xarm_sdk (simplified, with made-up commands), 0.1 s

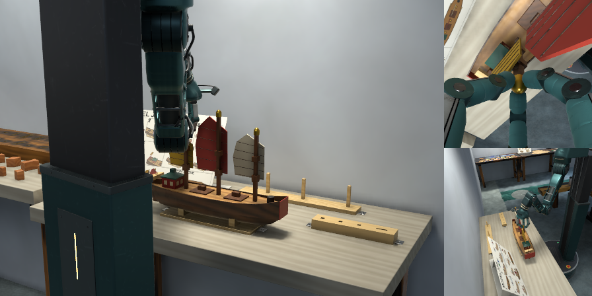R 428 274 1011, 0 0 -100, -93 -36 0, 10, tips 0 -12 152, 12 7 152, -12 7 152. Base. Camera -812 -935 1377, 74 63 -24, 65 -76 0
arm.set_servo_cartesian([427.7, 273.8, 1010.7, 179.9, -0.1, -68.9])
arm.set_gripper_position(59)
arm.move_thumb(0.0, -12.3, 151.8)
arm.move_index(12.3, 7.1, 152.0)
arm.move_middle(-11.8, 6.8, 151.5)
base.move(0.0, 0.0, 0.0)

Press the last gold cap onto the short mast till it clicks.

arm.set_servo_cartesian([427.8, 274.0, 1010.1, 179.8, -0.1, -68.9])
arm.set_gripper_position(92)
arm.move_thumb(0.0, 10.3, 137.8)
arm.move_index(-17.1, -10.5, 129.4)
arm.move_middle(16.0, -9.5, 130.2)
base.move(0.2, 0.0, 0.0)
